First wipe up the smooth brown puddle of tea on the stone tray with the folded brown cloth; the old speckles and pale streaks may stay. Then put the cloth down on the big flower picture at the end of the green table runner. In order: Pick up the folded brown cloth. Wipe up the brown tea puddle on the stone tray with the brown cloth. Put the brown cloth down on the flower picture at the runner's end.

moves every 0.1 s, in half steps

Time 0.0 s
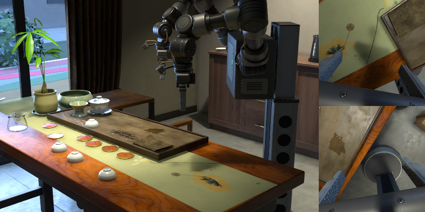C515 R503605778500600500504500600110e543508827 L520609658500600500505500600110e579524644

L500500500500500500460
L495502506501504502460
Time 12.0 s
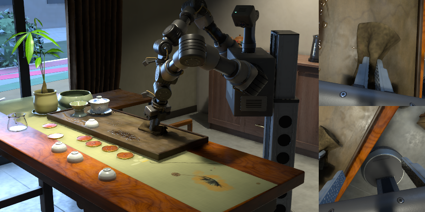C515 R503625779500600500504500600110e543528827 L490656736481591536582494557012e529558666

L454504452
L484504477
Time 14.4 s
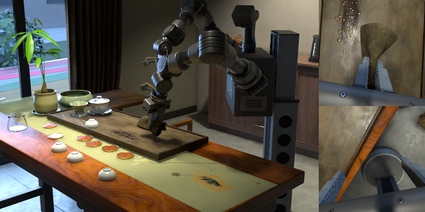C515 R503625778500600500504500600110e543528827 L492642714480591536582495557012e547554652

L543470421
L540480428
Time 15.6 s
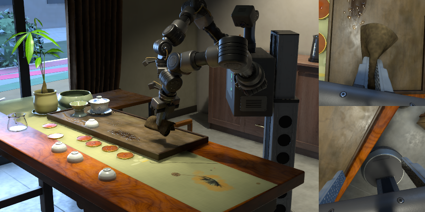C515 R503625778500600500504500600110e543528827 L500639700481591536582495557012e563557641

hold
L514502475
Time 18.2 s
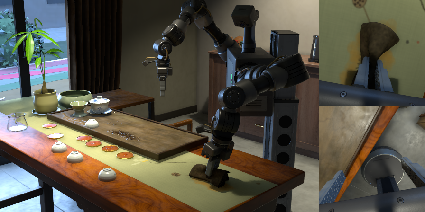C515 R503625778500600500504500600110e543528827 L543661619479595523574500567012e611571629

L504520495
L500510497
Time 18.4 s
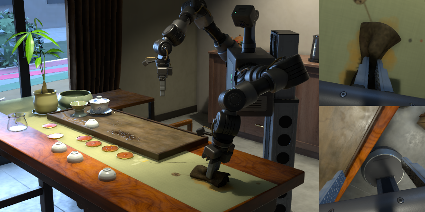C515 R503625778500600500504500600110e543528827 L543663619479595523574500567012e610572629

hold
hold
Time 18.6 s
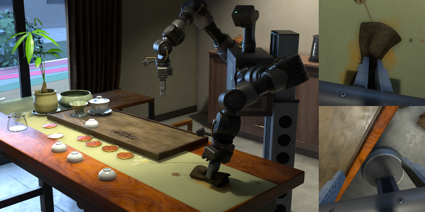C515 R503625778500600500504500600110e543528827 L543663618479595523574500567012e610572629

hold
L501502502500500500540
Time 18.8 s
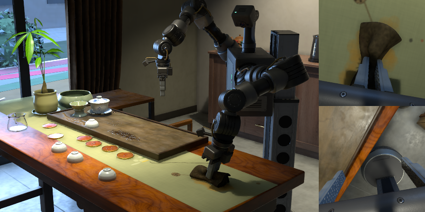C515 R503625778500600500504500600110e543528827 L543663618479595523574500567012e610572629

L501502502500500500540
L500502500500500500540
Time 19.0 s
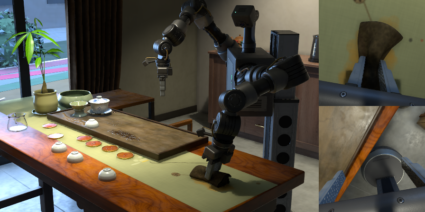C515 R503625778500600500504500600110e543528827 L543663619479595523574500567033e610572629

L500500500500500500540
L500500500500500500540
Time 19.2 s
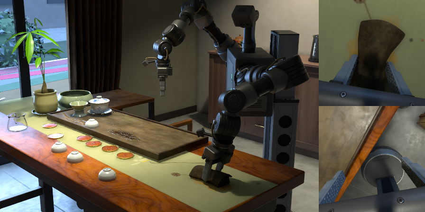C515 R503625778500600500504500600110e543528827 L543663618479595523574500567062e610572629

L500498500500500500540
L500498500500500500540
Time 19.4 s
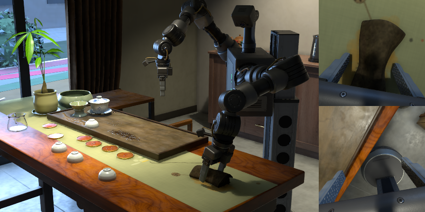C515 R503625778500600500504500600110e543528827 L543663618479595523574500567091e610572629

hold
hold
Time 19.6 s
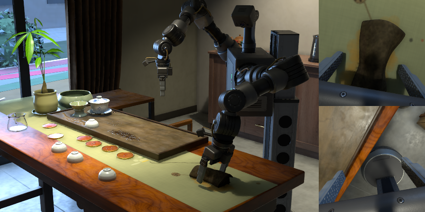C515 R503625778500600500504500600110e543528827 L543663618479595523574500567109e610572629

hold
L503486498
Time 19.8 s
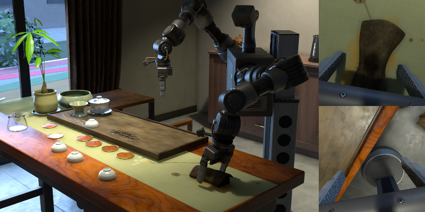C515 R503625778500600500504500600110e543528827 L543663618479595523574500567109e610572629

L509460491
L516430484
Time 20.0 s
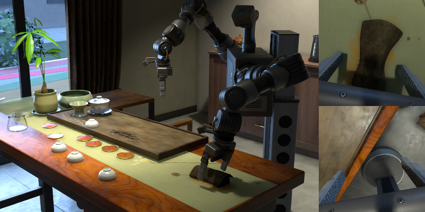C515 R503625778500600500504500600110e543528827 L544658617479595523574500567109e611570629

L521402478
L523396477
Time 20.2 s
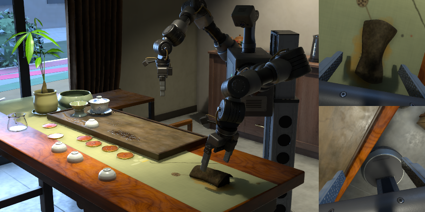C515 R503625778500600500504500600110e543528827 L547648615479595523574500567109e613566631

L518404477
L514432485
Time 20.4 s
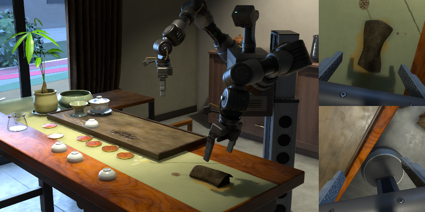C515 R503625778500600500504500600110e543528827 L548639613479595523574500567109e614560634

L507466493
hold
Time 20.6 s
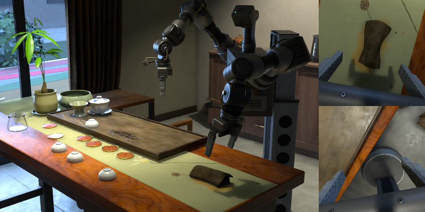C515 R503625778500600500504500600110e543528827 L549637612479595523574500567109e614557635

hold
hold
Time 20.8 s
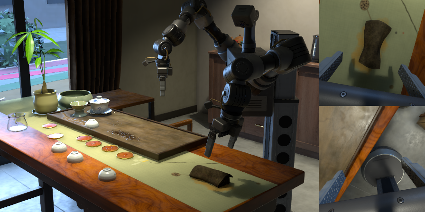C515 R503625778500600500504500600110e543528827 L549637612479595523574500567109e614557635

L500500500
hold
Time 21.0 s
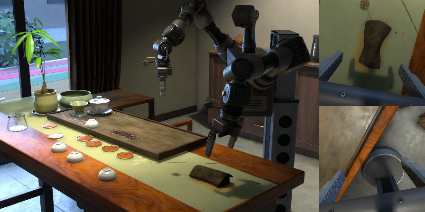C515 R503625778500600500504500600110e543528827 L549637612479595523574500567109e613558635

hold
hold
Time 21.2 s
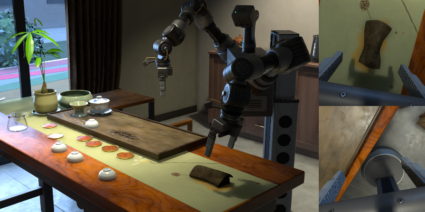C515 R503625778500600500504500600110e543528827 L549637612479595523574500567109e613558635

hold
hold
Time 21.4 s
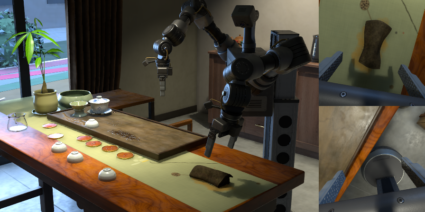C515 R503625778500600500504500600110e543528827 L549637612479595523574500567109e613558635

hold
hold
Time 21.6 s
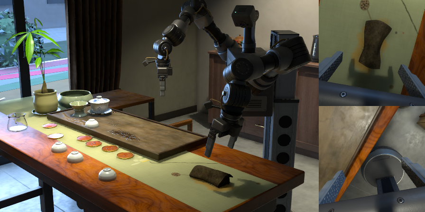C515 R503625778500600500504500600110e543528827 L549637612479595523574500567109e613558635

hold
hold
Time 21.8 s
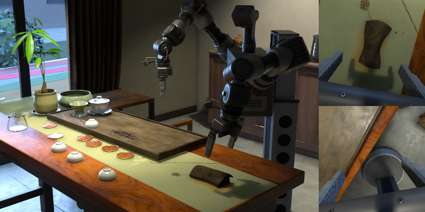C515 R503625778500600500504500600110e543528827 L549637612479595523574500567109e613558635

hold
hold
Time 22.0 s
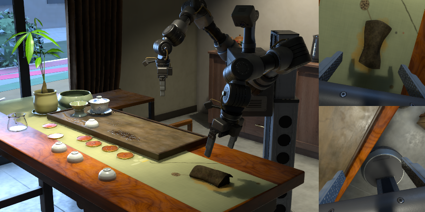C515 R503625778500600500504500600110e543528827 L549637612479595523574500567109e613558635

done
